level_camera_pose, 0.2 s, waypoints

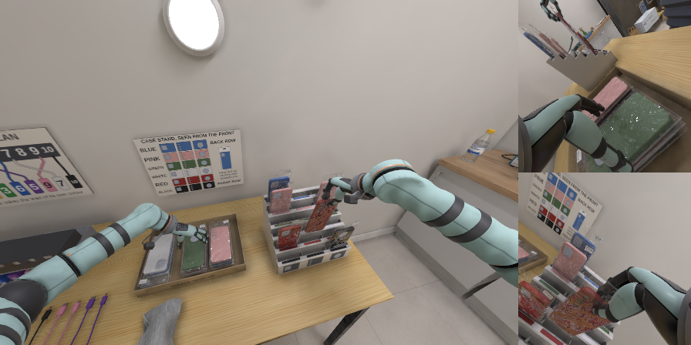R 211 377 386, -19 98 8, -20 -12 97, 6, tips 12 29 105, 21 47 106, 5 48 105. L -257 605 389, 3 100 0, -97 3 -25, 81, tips 13 10 103, 18 -89 104, 3 -89 105. Base. Head 6 32. Camera 675, 0 57 82, 100 1 0
R553594346481598508480488597006t500500500i500500500m500500500 L436651347503600500403503475081t500500500i500500500m500500500 B500500500 E500500

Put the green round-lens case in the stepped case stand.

R552603347481598509480488597000t503516494i497492497m500495497 L436653347 E500501
